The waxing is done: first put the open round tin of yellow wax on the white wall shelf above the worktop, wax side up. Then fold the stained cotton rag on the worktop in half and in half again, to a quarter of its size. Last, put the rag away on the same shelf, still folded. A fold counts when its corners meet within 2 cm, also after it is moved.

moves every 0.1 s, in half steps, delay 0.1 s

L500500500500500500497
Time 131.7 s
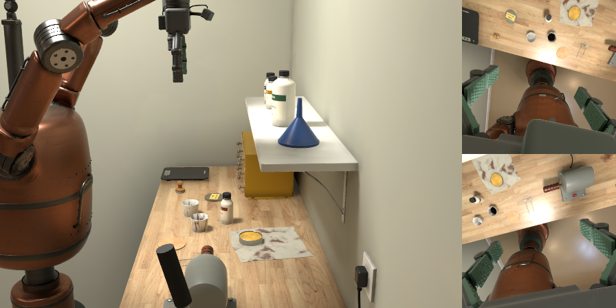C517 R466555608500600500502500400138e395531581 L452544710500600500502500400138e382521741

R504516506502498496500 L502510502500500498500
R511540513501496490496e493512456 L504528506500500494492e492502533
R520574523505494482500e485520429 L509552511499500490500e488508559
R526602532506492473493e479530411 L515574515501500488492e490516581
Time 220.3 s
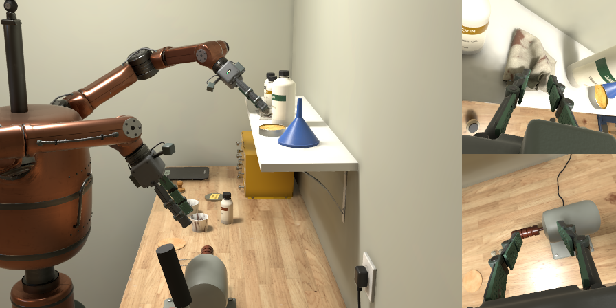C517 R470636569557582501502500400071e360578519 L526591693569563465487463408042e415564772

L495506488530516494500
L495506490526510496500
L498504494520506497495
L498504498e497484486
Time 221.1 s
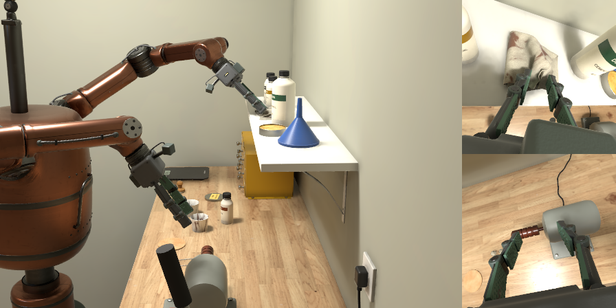C517 R470636569557582501502500400071e360578519 L525592692569567471479481404031e415561768

L500502506502500500497
L500502506502500500500
L500502506504500500500
hold
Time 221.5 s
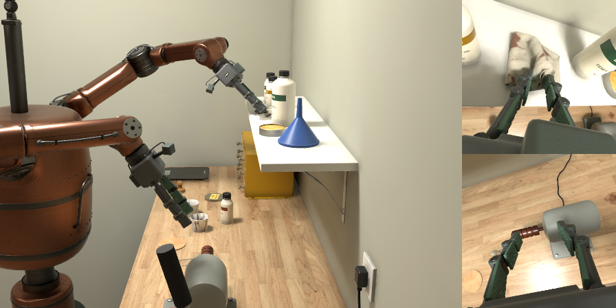C517 R470636569557582501502500400071e360578519 L525592693569567472479482404026e415561768

hold
hold
L500502502504500498496
L500504502510500497492
L500504502514500497500
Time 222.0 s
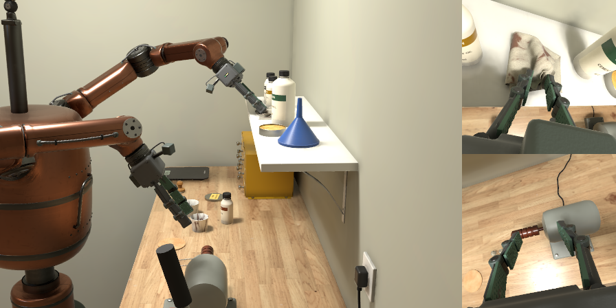C517 R470636569557582501502500400071e360578519 L525592693569567473479484404022e415561768

L500504500516500497500
L500504500512500497500
hold
L500502502504500500500
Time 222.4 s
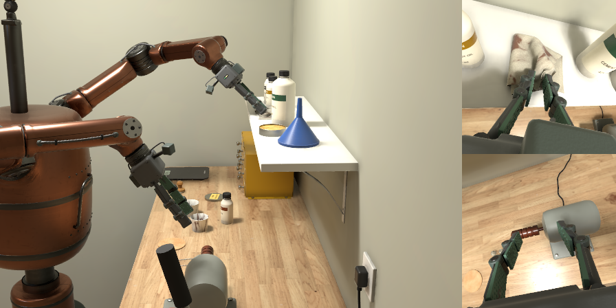C517 R470636569557582501502500400071e360578519 L525593693570568479478492403018e415559766

hold
hold
hold
L500502498500500500505
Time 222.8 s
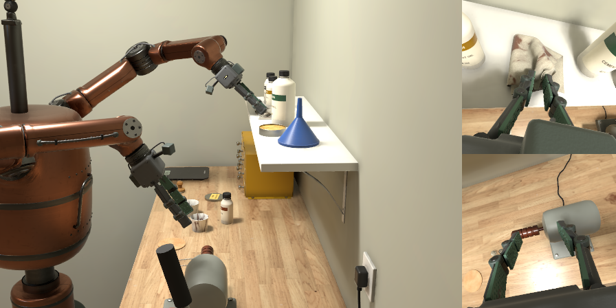C517 R470636569557582501502500400071e360578519 L525593693571568479478493403018e415559765

L500502496500500500509
L498502494502500500500
L498502494502500500507
L498502494
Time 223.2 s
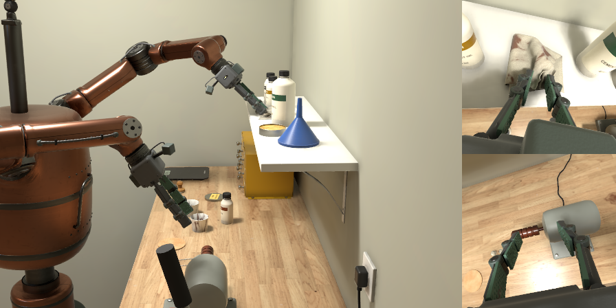C517 R470636569557582501502500400071e360578519 L525593693571568479478493403027e415559765

L500504496502500500500
hold
L500502498
hold
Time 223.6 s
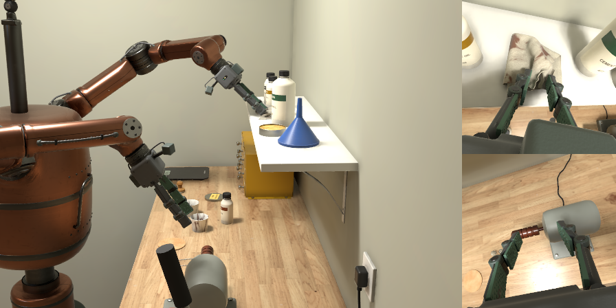C517 R470636569557582501502500400071e360578519 L525593692571568480478494403031e415558764

hold
hold
L498502496500498502506
L498502494502498502512
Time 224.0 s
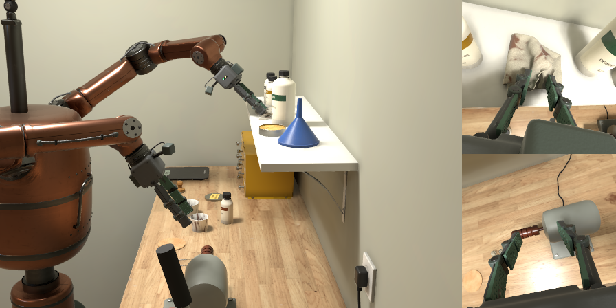C517 R470636569557582501502500400071e360578519 L525593692571568481478495403032e415558764

L499502490
L499504490502496500512
L499504492
L499504492500496500505
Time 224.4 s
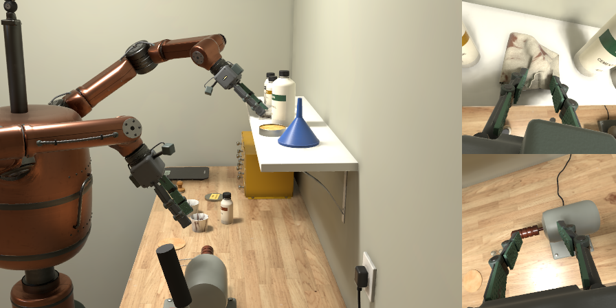C517 R470636569557582501502500400071e360578519 L525593690571568483480496402048e415557762

L499504492
hold
L500504496
L500504498500500500500
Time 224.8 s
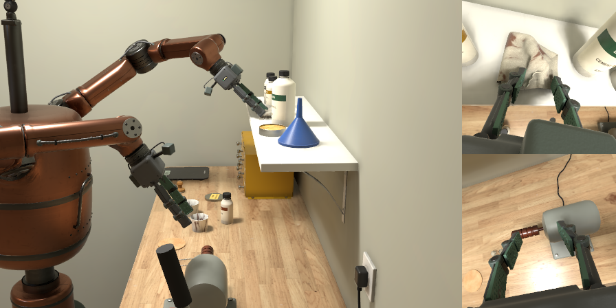C517 R470636569557582501502500400071e360578519 L525593689571568484481496402053e416556761

hold
hold
hold
L500504496500500502505
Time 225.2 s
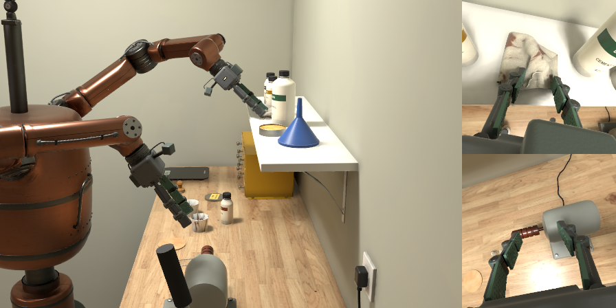C517 R470636569557582501502500400071e360578519 L525593689572568484481497402053e416556761

L500504494500500502511
L499504490
L499504492500500500510
L499504492
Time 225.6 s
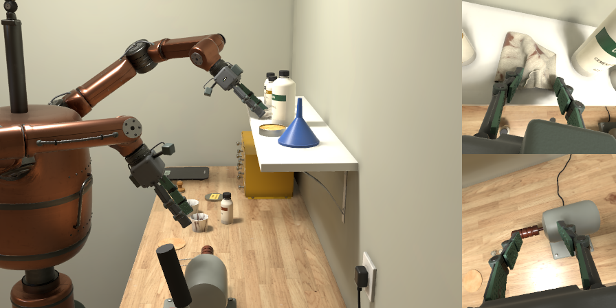C517 R470636569557582501502500400071e360578519 L525593688572568484481497402067e416556759

L501504492500500500509
L501504490
L501504492
L500504494
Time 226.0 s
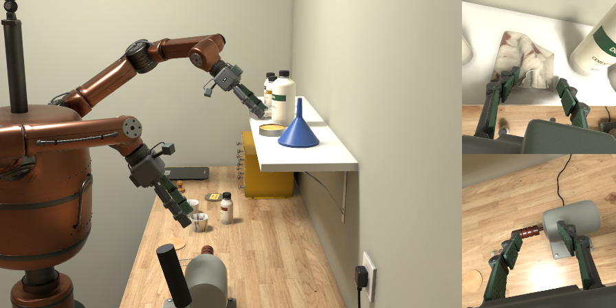C517 R470636569557582501502500400071e360578519 L525593687572568485481498402076e416556759

hold
hold
L501488508490500503489
L503476518484498503477
L506468530478496506500
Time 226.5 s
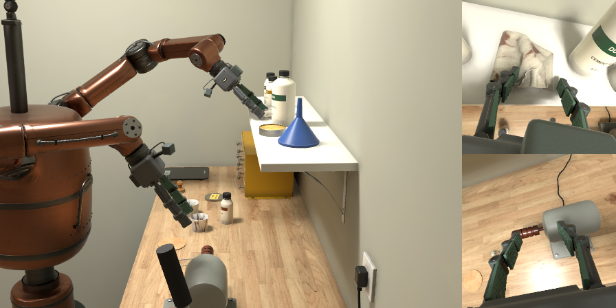C517 R470636569557582501502500400071e360578519 L525593686571568484481496402075e416556759

L507468536476496504468
L507474540476496504500
L507480538478498504471
L507488540480498503500
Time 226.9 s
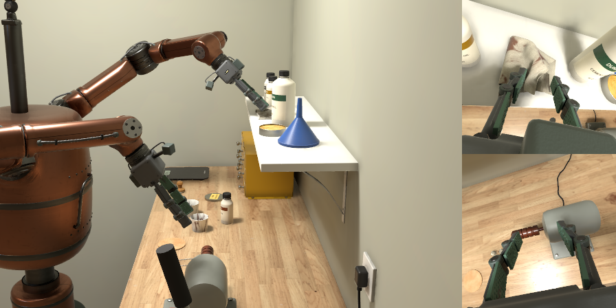C517 R470636569557582501502500400071e360578519 L526588692570567477484483403042e415559765

L507494536482498503475
L507502534484498501500
L504508526488500501500
L503508516492500501500
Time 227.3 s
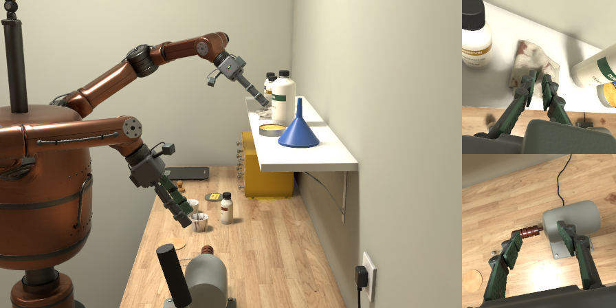C517 R470636569557582501502500400071e360578519 L527587698569566471485473405012e414562771

hold
hold
hold
L498498500
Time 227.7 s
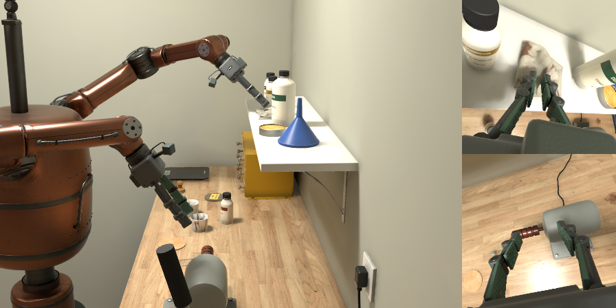C517 R470636569557582501502500400071e360578519 L527588699569565469485471406012e414564772

hold
L498500494500502500514
L493504484502504500500
L490508473504506500525e501492490
L490510469506508498500
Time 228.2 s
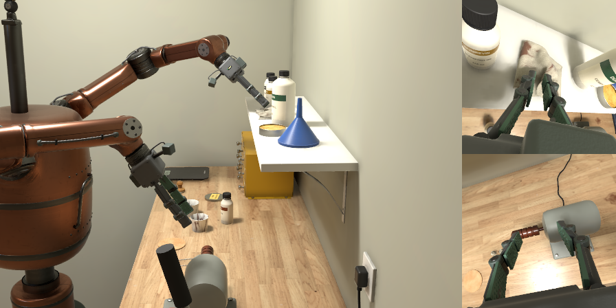C517 R470636569557582501502500400071e360578519 L527588698569565468484471406023e415563771

L490512469510508497520
L490518475514506497500
L493518480518506497500
L495516486522502496500
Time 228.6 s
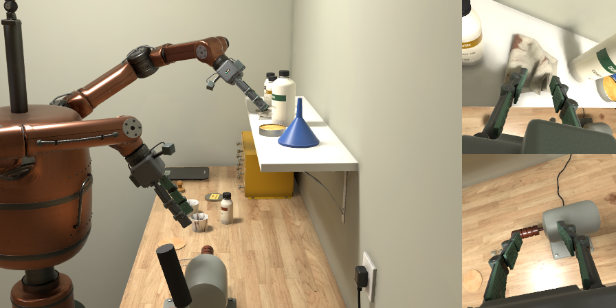C517 R470636569557582501502500400071e360578519 L525591693568566469480477405047e415562769

L497510490522502496496
L498506496
L500504502508500499492
L501502508502500500500
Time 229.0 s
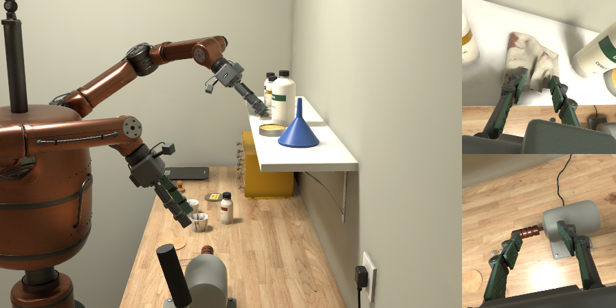C517 R470636569557582501502500400071e360578519 L525592691570568476478488403042e415560766

L501502508498500500496
L501502508
L500502506498500500496
L501502508
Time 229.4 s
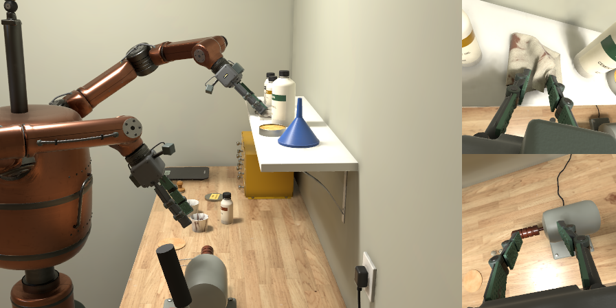C517 R470636569557582501502500400071e360578519 L525592693570568476478487403034e415560767

L501502508500500500495
L503502508
hold
hold
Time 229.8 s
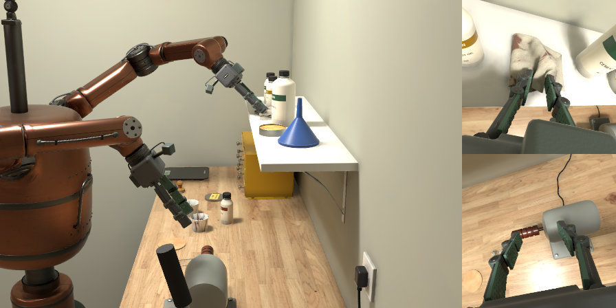C517 R470636569557582501502500400071e360578519 L525593694570567476478487403027e415560767

hold
L500500506496500502495
L501500508492500503490
L503500512488500503500
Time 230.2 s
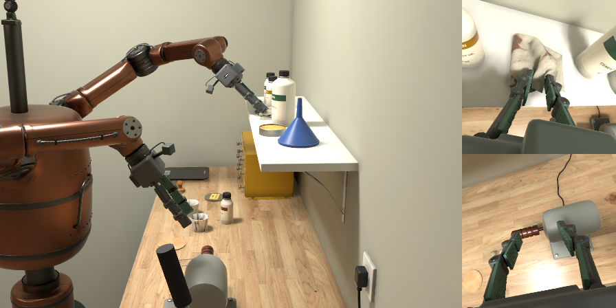C517 R470636569557582501502500400071e360578519 L525593694569568475478487403020e415561768

L503500510486500503496
L503500510486500503500
L503500510484500503500
L503498512474500506500
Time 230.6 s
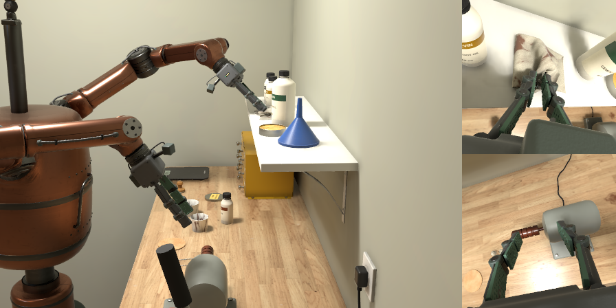C517 R470636569557582501502500400071e360578519 L526593696568567470479479405013e415563771

L503496512464500507507
L501496510463502509500
L500494504470506506520
L496494494494510500500
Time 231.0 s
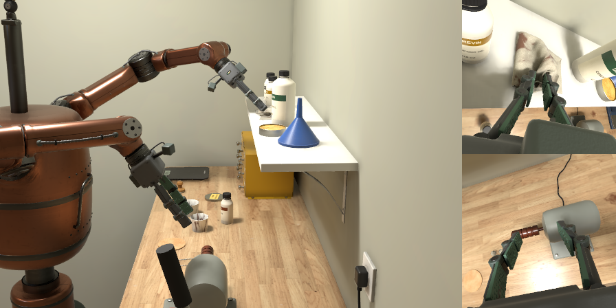C517 R470636569557582501502500400071e360578519 L526592697566563459480462410022e415570776

L495496482514512495500
L493498482520508495500
hold
L498500496
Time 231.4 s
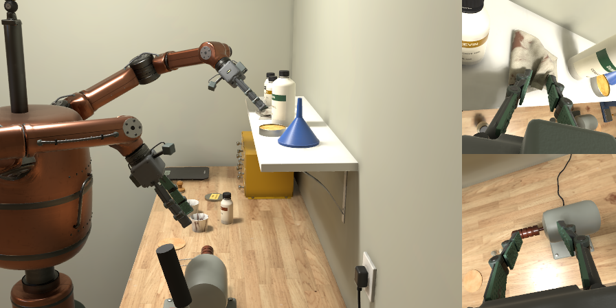C517 R470636569557582501502500400071e360578519 L525591695564564458474466410034e415569775

hold
hold
hold
hold
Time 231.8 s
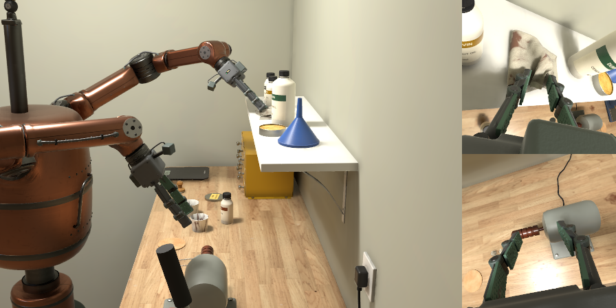C517 R470636569557582501502500400071e360578519 L525591695564564458474467409034e416568774

L498498494498500500512
L497496490498498500521
L495498482508498497500
L494502478520498495500e500466470
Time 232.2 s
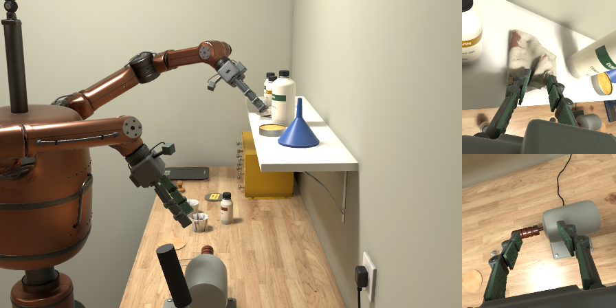C517 R470636569557582501502500400071e360578519 L525591694565564458475466409041e416568774

L497506480529498492500
L497510486533498492497
L498510494530498494500
L500508500522500494493
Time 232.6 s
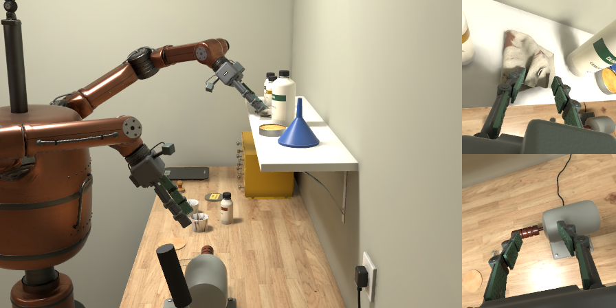C517 R470636569557582501502500400071e360578519 L525592691568567469474482405051e415561768

L500506504514500497500
L500504504508500499494
L500502506
L500502506502502500495
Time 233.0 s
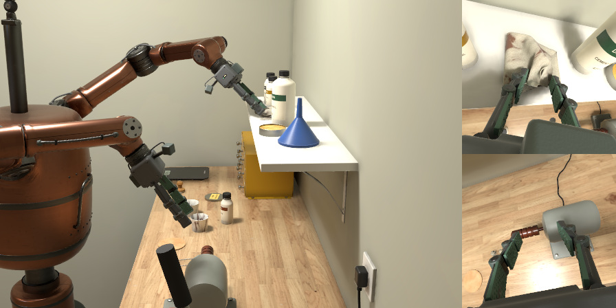C517 R470636569557582501502500400071e360578519 L524592691569568475474491404041e415560766

L500502506
L501502508502504500496
hold
L500502506502502500500
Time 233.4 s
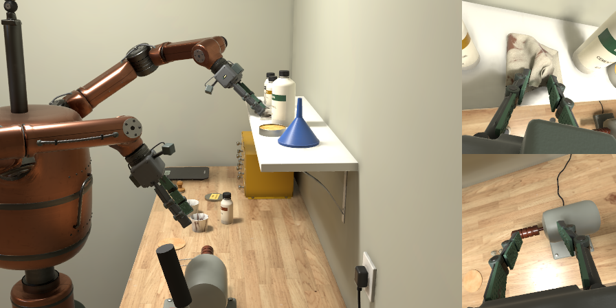C517 R470636569557582501502500400071e360578519 L525593692569568475473492404034e415560767

L500502504502500500500
hold
hold
hold
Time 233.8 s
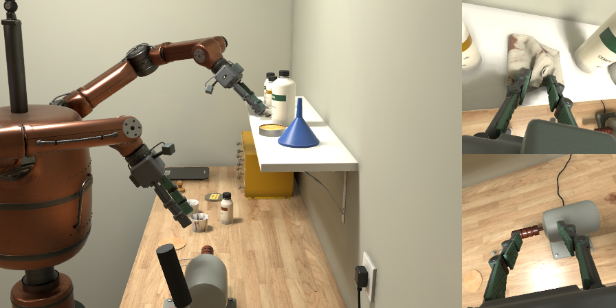C517 R470636569557582501502500400071e360578519 L525593693569568475472493404034e415560767

L500504500504500500500
L500508500508500497505
L500508498510498497500
L500508496508498497510
L500506494504496500500
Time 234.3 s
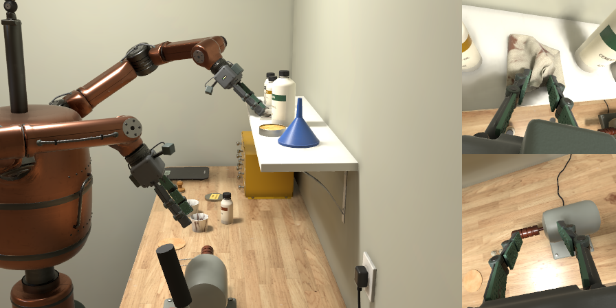C517 R470636569557582501502500400071e360578519 L524593692570568478473497404041e415559766

L500506494502496502506
L499506492500494502500
L501506492500494502508
L501506490
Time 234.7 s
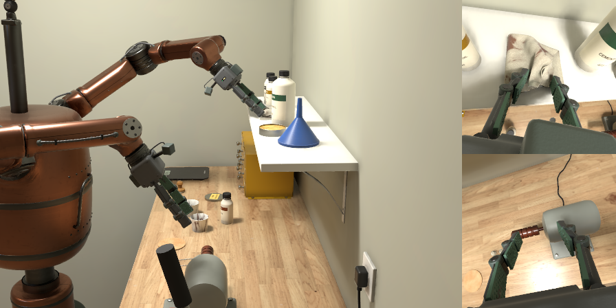C517 R470636569557582501502500400071e360578519 L524593691571568481475499403051e415558764

L501506492500496500507
L501506492
L502506494500496500500
hold
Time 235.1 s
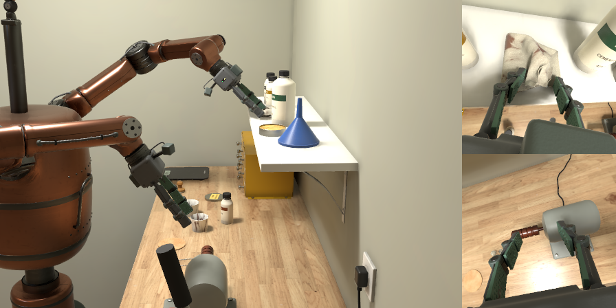C517 R470636569557582501502500400071e360578519 L524593690572568483477499403061e416557762

hold
L502506498498500502500
hold
hold
